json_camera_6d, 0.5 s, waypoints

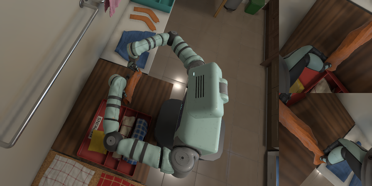R -18 -151 1048, 52 49 70, -79 -2 61, 0, tips 13 33 103, 18 41 105, 3 43 106. L -95 20 987, 52 49 70, 79 2 -61, 0, tips 14 -32 104, 18 -42 105, 4 -41 104. Base. Camera 1024, 8 -37 -92
{"right": {"position": [-0.018, -0.151, 1.048], "rotation": [-0.311, 0.874, -0.373, -0.794, -0.023, 0.608], "gripper": 0.000, "thumb": [0.013, 0.033, 0.103], "index": [0.018, 0.041, 0.105], "middle": [0.003, 0.043, 0.106]}, "left": {"position": [-0.095, 0.020, 0.987], "rotation": [0.313, -0.874, 0.373, 0.793, 0.023, -0.609], "gripper": 0.000, "thumb": [0.014, -0.032, 0.104], "index": [0.018, -0.042, 0.105], "middle": [0.004, -0.041, 0.104]}, "base": [0.000, 0.000, 0.000]}

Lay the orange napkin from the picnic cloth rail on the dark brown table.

{"right": {"position": [-0.018, -0.145, 1.061], "rotation": [-0.311, 0.874, -0.373, -0.794, -0.024, 0.608], "gripper": 0.001, "thumb": [0.018, 0.067, 0.082], "index": [0.014, 0.017, 0.090], "middle": [0.005, 0.030, 0.098]}, "left": {"position": [-0.102, 0.022, 0.999], "rotation": [0.312, -0.874, 0.373, 0.793, 0.023, -0.609], "gripper": 0.000, "thumb": [0.018, -0.066, 0.083], "index": [0.015, -0.017, 0.090], "middle": [0.004, -0.030, 0.097]}, "base": [0.001, 0.000, 0.000]}
